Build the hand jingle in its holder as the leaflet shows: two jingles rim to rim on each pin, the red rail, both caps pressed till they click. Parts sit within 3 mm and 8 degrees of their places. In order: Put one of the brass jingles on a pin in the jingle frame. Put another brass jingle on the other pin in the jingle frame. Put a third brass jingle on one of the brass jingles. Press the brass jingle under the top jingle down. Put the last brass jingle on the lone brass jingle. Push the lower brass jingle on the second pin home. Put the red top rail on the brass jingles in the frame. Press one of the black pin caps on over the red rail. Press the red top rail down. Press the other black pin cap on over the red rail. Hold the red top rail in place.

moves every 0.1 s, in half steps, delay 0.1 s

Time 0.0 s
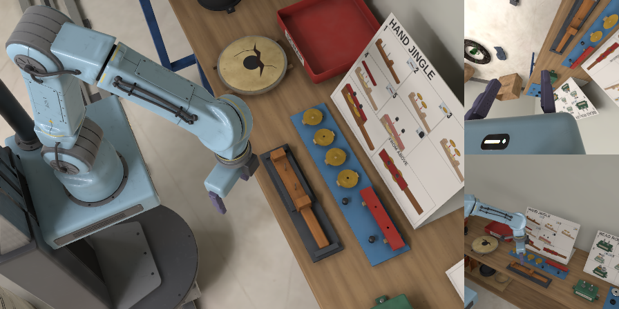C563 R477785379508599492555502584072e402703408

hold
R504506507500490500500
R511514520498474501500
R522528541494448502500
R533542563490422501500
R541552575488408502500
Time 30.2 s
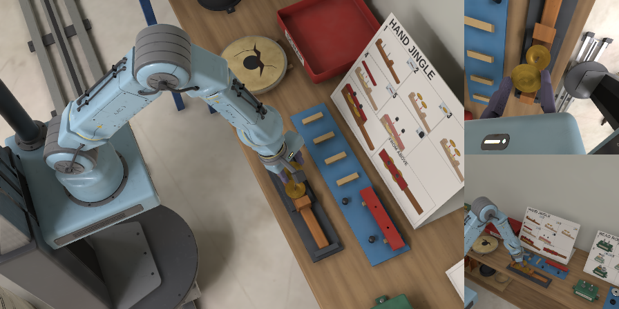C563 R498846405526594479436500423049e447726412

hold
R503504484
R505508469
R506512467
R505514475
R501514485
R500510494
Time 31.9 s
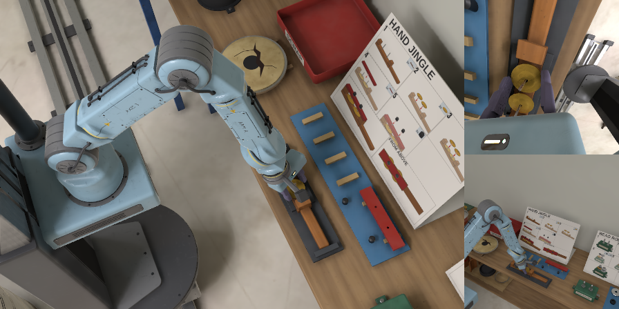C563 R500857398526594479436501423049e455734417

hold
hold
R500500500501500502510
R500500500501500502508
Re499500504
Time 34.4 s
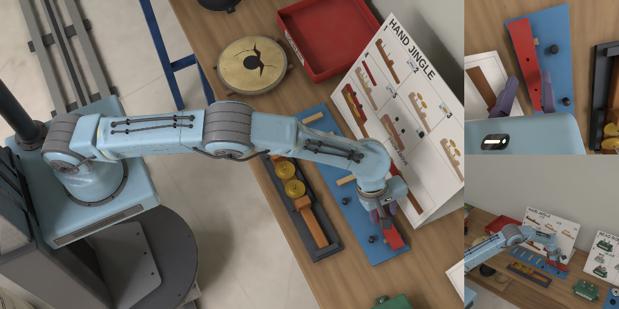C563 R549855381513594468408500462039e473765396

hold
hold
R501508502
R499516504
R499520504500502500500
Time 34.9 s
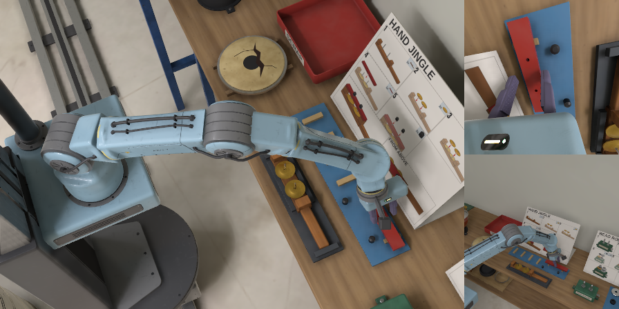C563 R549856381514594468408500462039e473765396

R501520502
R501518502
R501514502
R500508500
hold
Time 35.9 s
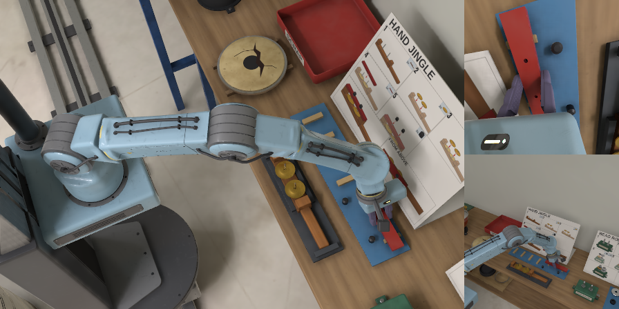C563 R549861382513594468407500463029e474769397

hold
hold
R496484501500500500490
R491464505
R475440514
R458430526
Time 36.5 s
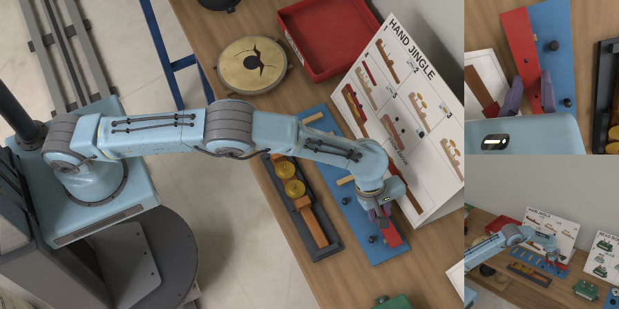C563 R548856382513594468407500463029e473765397

R438444541
R420472551
R411490556e461434528
R409498555
R407502557
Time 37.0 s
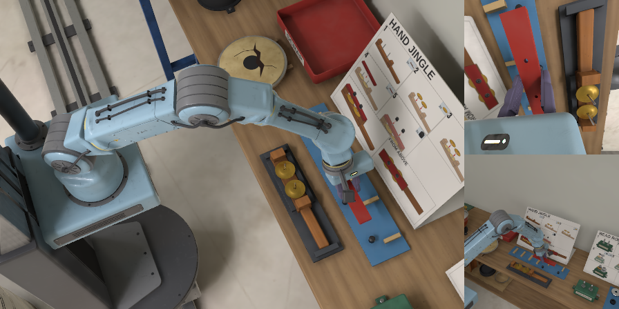C563 R528846395514594467407501463029e463744403

R411502556
R425500547
R442500536
R463502522
R481502513
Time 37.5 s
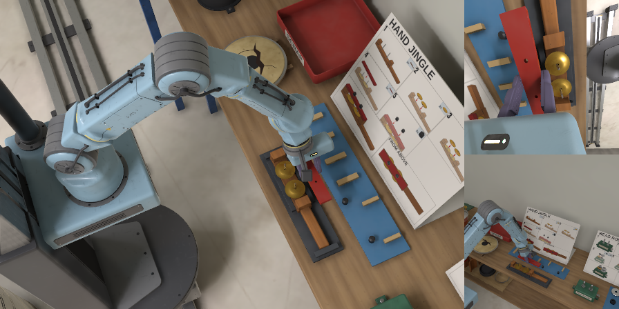C563 R508846407513593467407500463029e454733413

hold
hold
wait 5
R488500502500498500500
R475502502
R465502501
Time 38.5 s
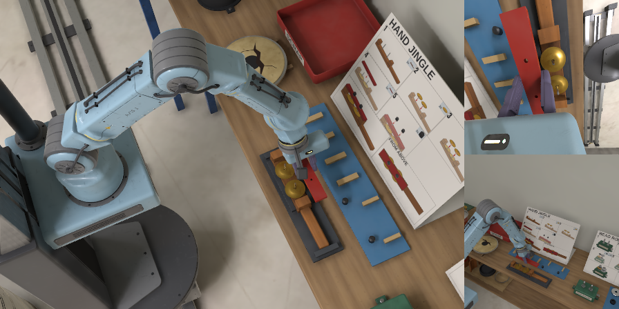C563 R506846408513594467407500462029e453732414

R461504502
R467504502
R477506501
R490508501
R498510501
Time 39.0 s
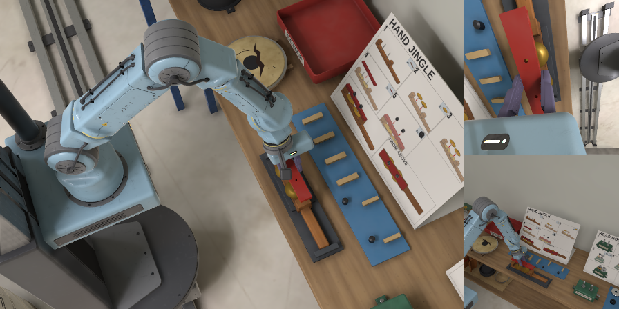C563 R497848408514593467407500462029e450729417

R500512500
R500512500
R500516500
R500520500
R500520500
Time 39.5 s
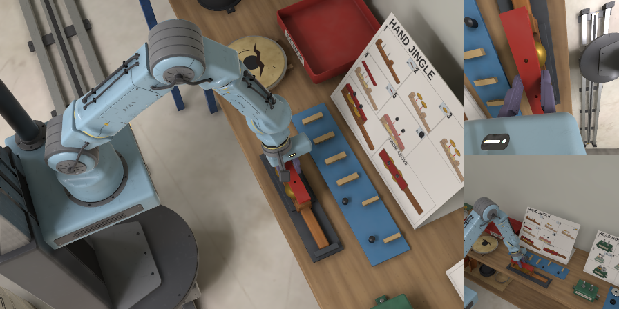C563 R497851409514593467408500462029e452731418

R500514500
R500506500
hold
hold
R500500500500500500511
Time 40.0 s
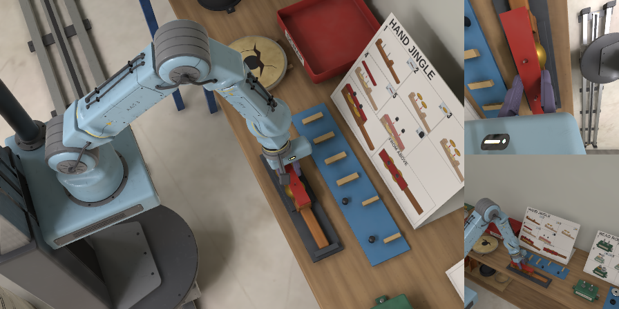C563 R497854409514593467408500462029e454733420

hold
hold
hold
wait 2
R497484499
R499468498
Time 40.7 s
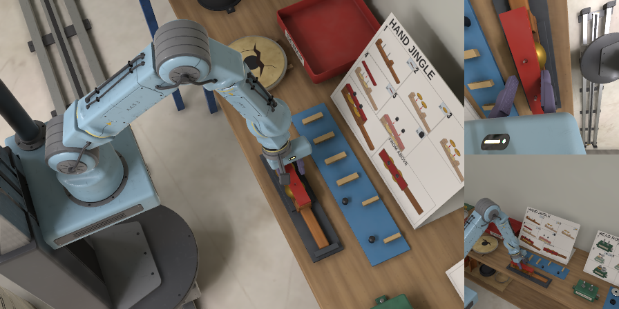C563 R497854409514593467408500462040e454733420

R510458492500494500500
R528458489500486500500
R546478481500476500500
R559504475501468502495
R565520473501464502500
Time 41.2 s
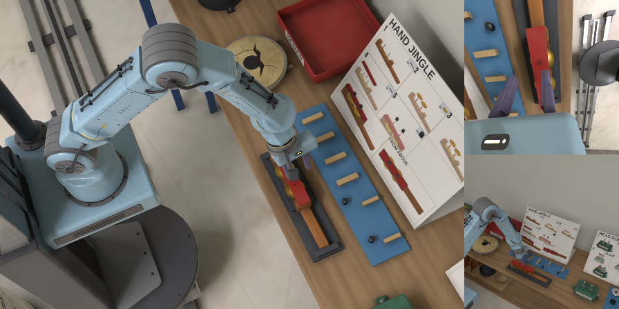C563 R502845406517593469412500453040e450729414

R567520472502462499492
R567520474502462499500
R567522472501464502495
R563522475501464502500
R558520477502466499495
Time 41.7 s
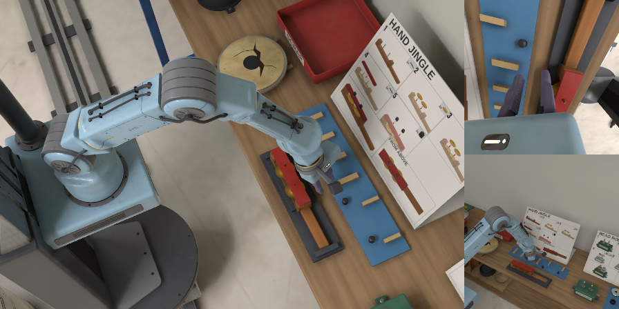C563 R520851399525594477433499425026e458738401

R546520481502472499500
R537520484500480500500
R522514491500488500500
R511506496
hold
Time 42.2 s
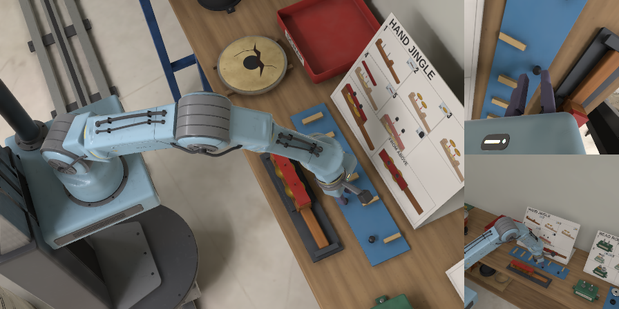C563 R532856394528595484452500412021e463748390

hold
R498500501500498500500
hold
R500500500
hold
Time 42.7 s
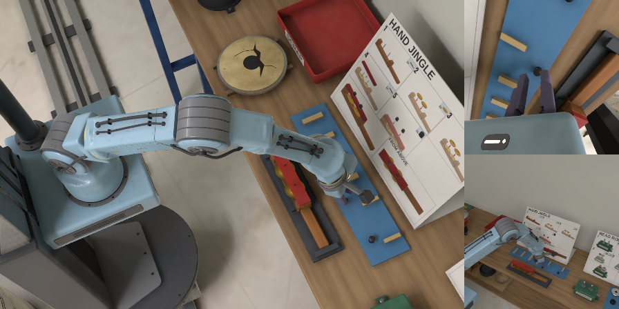C563 R532856394529594485454500411021e463748390

hold
R500510500
R500518500
R500522500
R500520500
R500518500
R500514500
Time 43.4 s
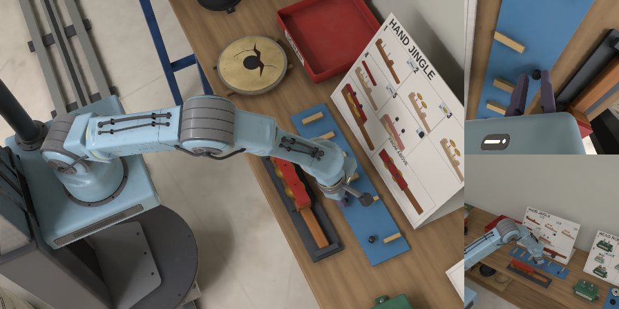C563 R532860394529595485454500411021e464751391

R500508500
hold
hold
R500500500500500500478
hold
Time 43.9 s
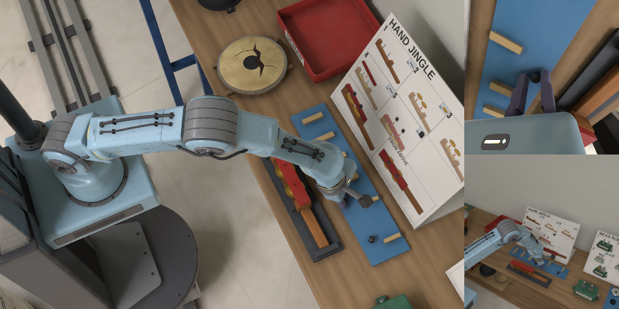C563 R532862394529594485454500411021e465752391

hold
hold
hold
hold
R498486501
R493468504
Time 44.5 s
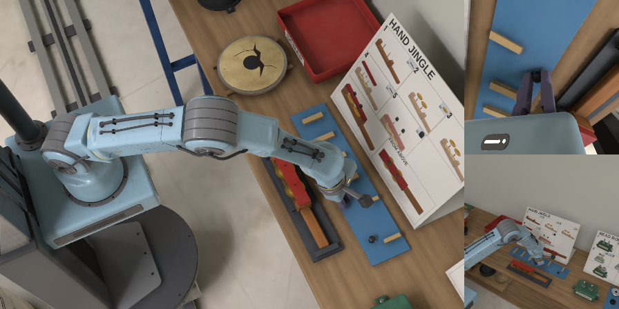C563 R532862394529594485454500411014e465752391

R484442509
R472426517
R450436533
R429458548
R421482553
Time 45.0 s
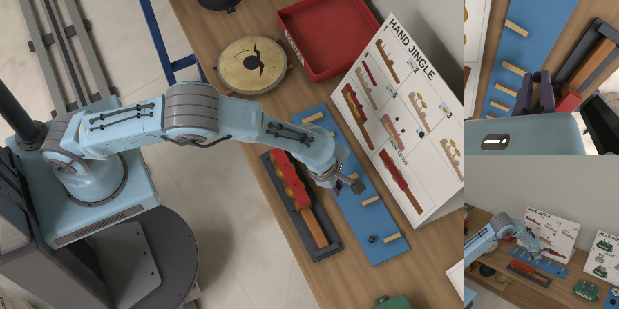C563 R525848398529594485454500411014e457739393

R417496554
R415502555e472462557
R417502554e471466560
R432502543e474474557
R448502534e479482547
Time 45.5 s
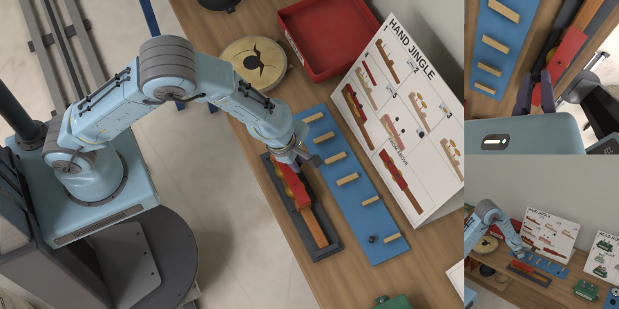C563 R503845413529594484454500411014e448727410

R469502521e488490527
R484502509e495496512
R495502504e499498504
Re500500500
hold
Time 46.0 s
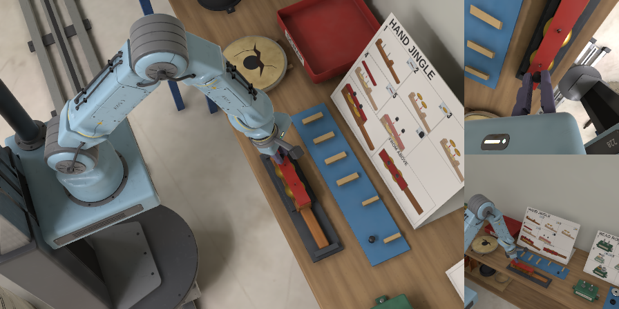C563 R495846418529594484453500412014e445724417

hold
hold
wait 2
R504500492
R508502487
R510504486
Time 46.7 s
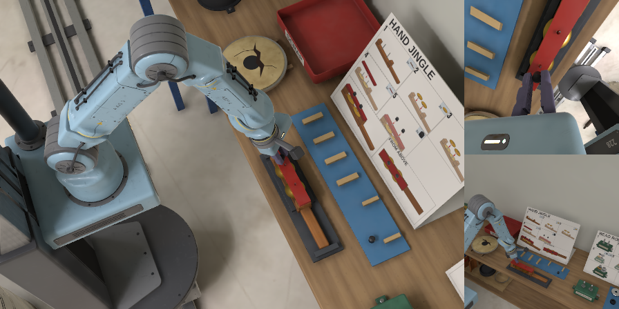C563 R496846417529594484453500412014e445724416

R507506489
R504506494
R502506499
R500508500
R500510500
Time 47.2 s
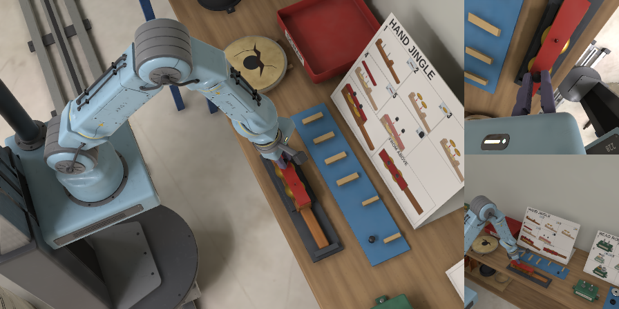C563 R497847415529594484453500412014e447726415

R500510500
R500512500
R498512501
R500514500e508508512
R500514500e508508512
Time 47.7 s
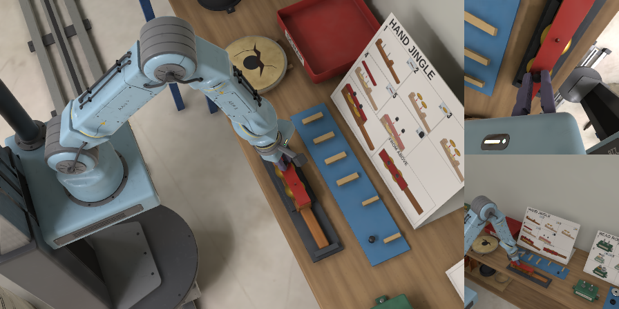C563 R497850415530594484453500412014e449728417

R498516501501500502500e509510510
Re510510505
hold
hold
R500506500
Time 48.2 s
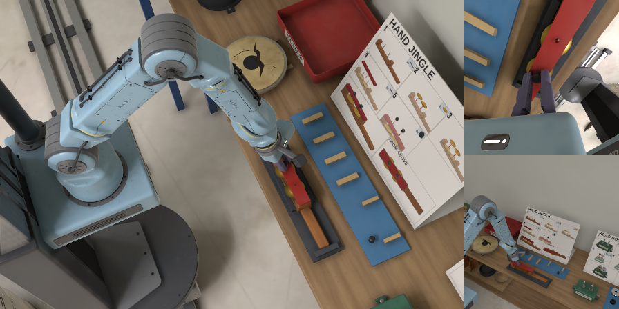C563 R497851415530594484453500412014e449728419

R500502500501500502510
R498500501501500502508
hold
R500500500
hold
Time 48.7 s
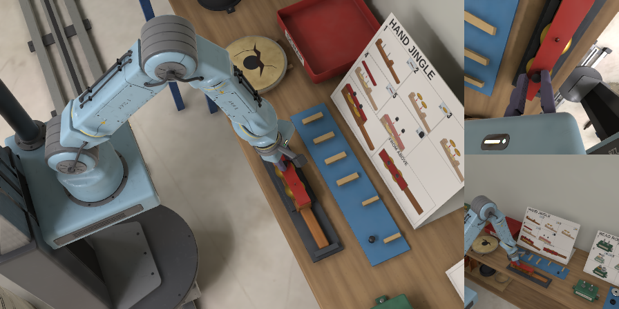C563 R497850415529594485453500412022e449728418

hold
R501482497
R505468490
R533476464499502498500
R562494440499504498500
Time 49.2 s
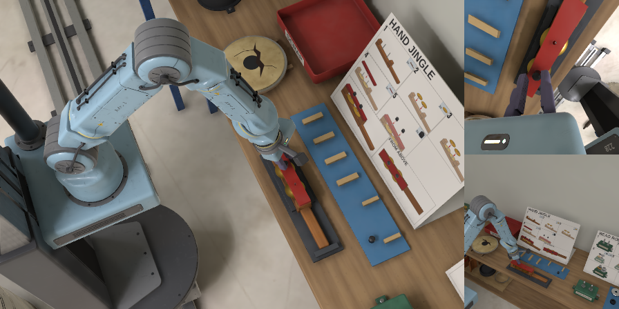C563 R498846413529594485453500412022e447726415

R578508428
R580512423500504500500
R580516423499504498500
R582516423499504498500
R580514423
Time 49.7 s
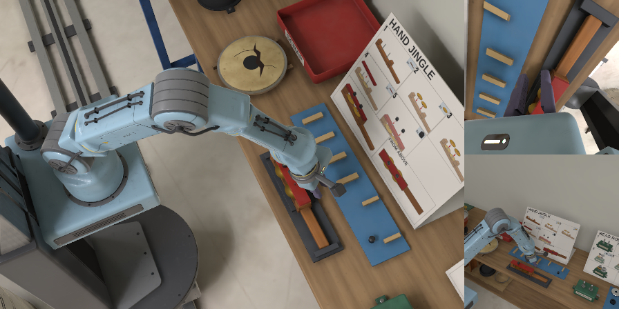C563 R519849393529594483450500413022e454735395

R580516423499502498500
R580516423499504498500
R578516428499504498500
R564518439
R547520455497502499500
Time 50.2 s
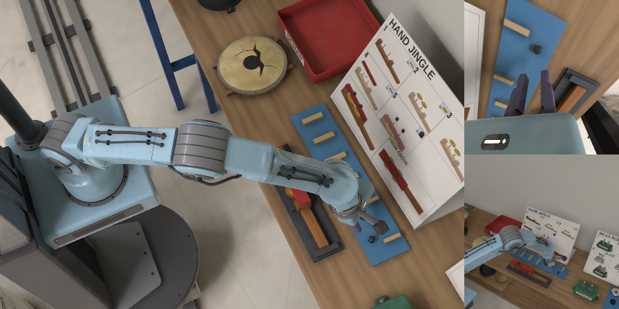C563 R540853373529594483447500415022e461752379

R526514477
R514508491
hold
R500502500
hold
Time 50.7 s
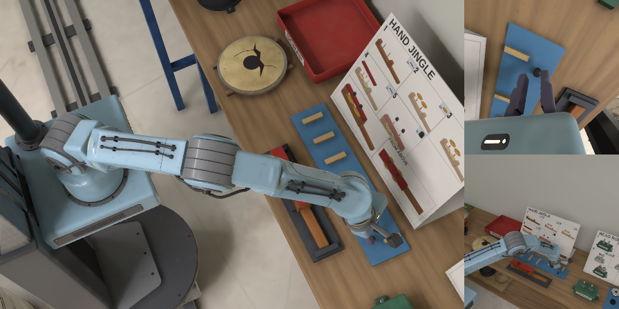C563 R546856368529594481447500415022e464760376

R500500500
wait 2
R500508500
R501518502
R501522502
R500520500
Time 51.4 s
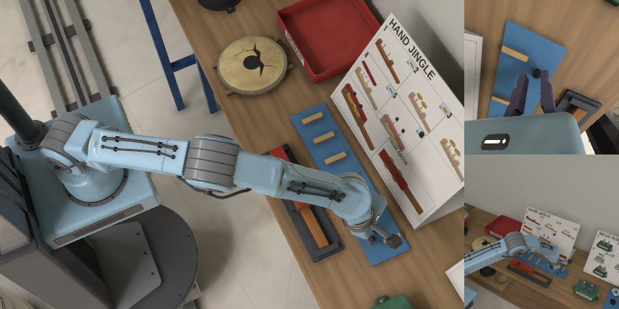C563 R546859369529594481447500415022e465761376

R500518500
R500516500
hold
R500502500
R500500500500500500478
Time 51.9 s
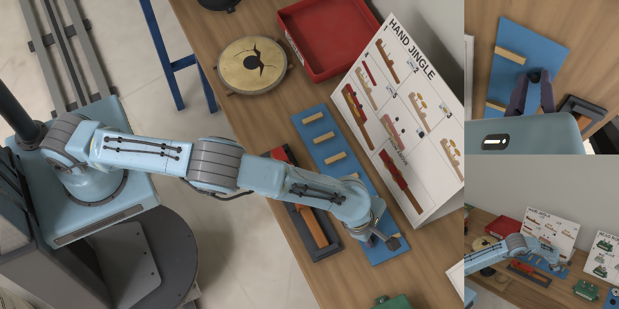C563 R546862369529594481447500416022e466764376

hold
hold
hold
hold
hold
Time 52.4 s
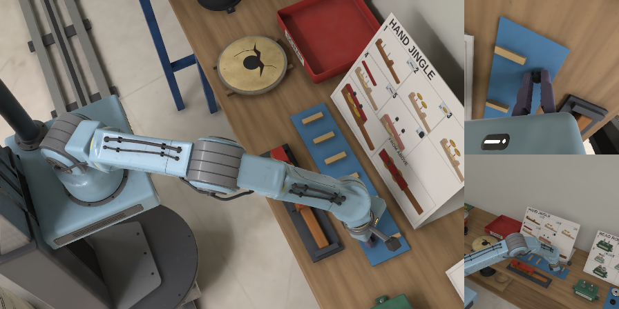C563 R546862369529594481447500416013e466764376

R499484503
R494466506
R483442514
R471428522
R452436539500498500500
R433458553500496500500
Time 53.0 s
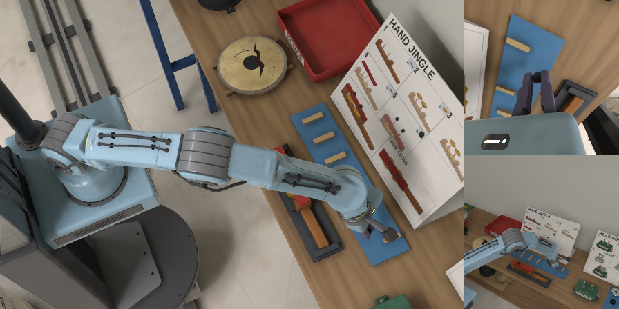C563 R542851372530594481447500415013e462754378

R423482561501496502500
R420496564501496502500e471446539
R418502565501496502500
R420502564502496499500
R419502566502496499500
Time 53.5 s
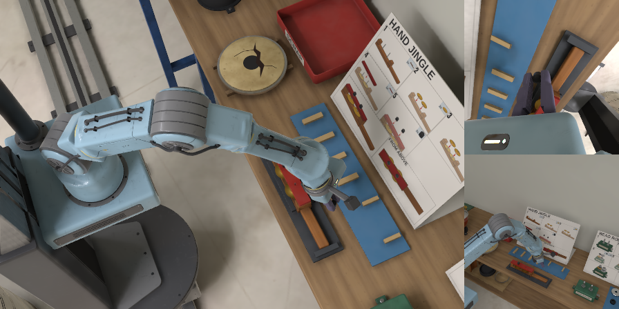C563 R522845388530594482450500413013e453736389

R422502563501496502500
R435502553499496503500
R450502539
R470502524
R483502512
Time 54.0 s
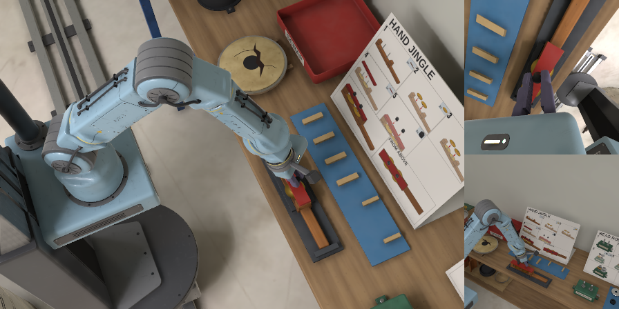C563 R503845403531594483453500412013e447727407

hold
R498500501
hold
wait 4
R504500494
R509502489
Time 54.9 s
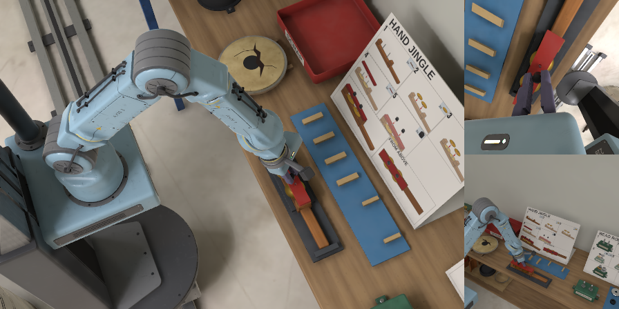C563 R501846404531594483453500412013e447726409

R510506486
R508506491
R504506494
R501506497
R500508500
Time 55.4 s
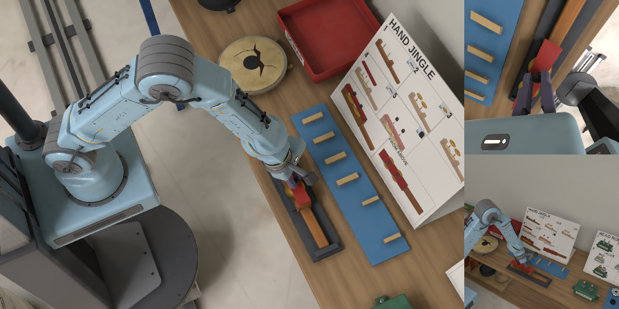C563 R503847402530594483453500412013e448727407

R499510503500498500500
R500512500
R500512500
R500512500
R498512501
